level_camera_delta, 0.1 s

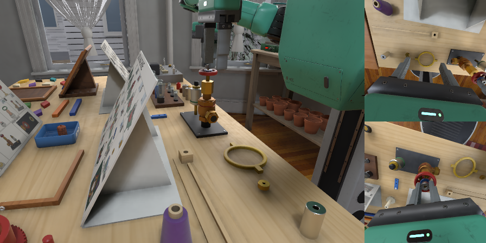R 82 118 737, 0 100 0, 63 0 -78, 19. L 68 73 497, 0 100 0, -20 0 98, 74. Base. Camera 344, 0 40 92, 100 0 0

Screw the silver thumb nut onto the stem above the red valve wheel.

R499502500500559500481 L500500500 B500500500
